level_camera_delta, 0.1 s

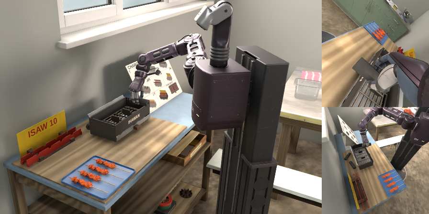R -97 684 1575, 5 100 8, -47 10 -88, 28, tips 12 19 105, 20 60 105, 5 60 105, -9 36 47, -19 35 43. Base. Camera 844, 1 41 91, 100 -2 0

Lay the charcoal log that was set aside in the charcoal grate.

R445504501497500501485t501511498i499495499m501494498r500500500l500500500 B500500500
